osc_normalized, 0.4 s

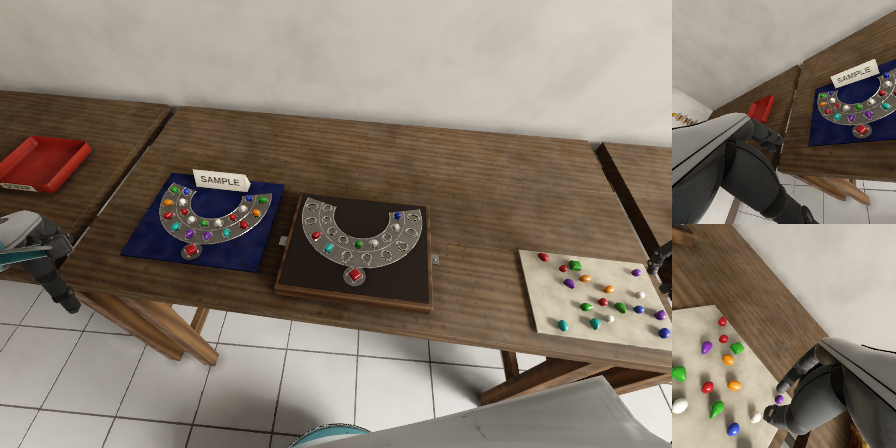R 265 -638 75, 2 0 -100, 99 -15 2, 10, tips 15 29 125, 15 64 125, 6 44 74. L 412 302 199, 2 1 -100, -94 -34 -2, 96, tips 15 12 123, 21 -106 124, 4 -106 125. Base. Head -12 53. Camera 121 -16 593, 59 -13 -80, -21 -98 0

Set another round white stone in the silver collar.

[-0.029, -0.027, -0.061, 0.000, -0.010, -0.021, 0.79, 0.000, 0.000, 0.000, 0.000, 0.000, 0.000, 0.000, 0.000, 0.000, 0.000, 0.000, 0.000, 0.000, 0.000, 0.000, -1.00, 0.000, 0.000, 0.000, 0.000, 0.000, 0.000, 0.000, 0.000, 0.000, 0.000, 0.000, 0.000, 0.000, 0.000]
